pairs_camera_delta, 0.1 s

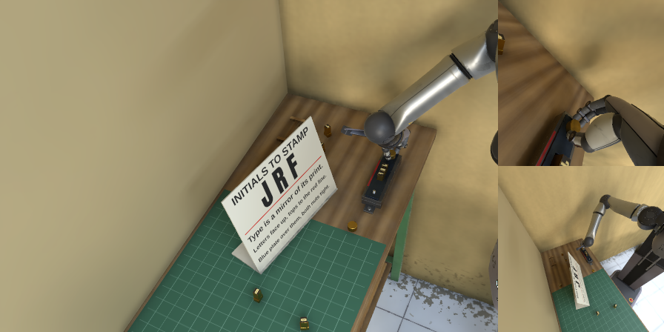R 354 -33 1280, 13 66 74, 62 -64 46, 16, tips 13 26 104, 20 55 105, 5 54 105, -8 37 47. Base. Camera 1023, -13 -66 -74

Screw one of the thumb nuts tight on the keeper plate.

position x=-1 y=-1 z=+1 rotation rx=+4.1 ry=+20.8 rz=+23.3 grip=-15 thumb thumb_x=+2 thumb_y=+14 thumb_z=-4 index index_x=-1 index_y=-8 index_z=-2 middle middle_x=+1 middle_y=-5 middle_z=-2 ring ring_x=+0 ring_y=+0 ring_z=+0 | base forward=+0 left=+0 turn_left=+0.0
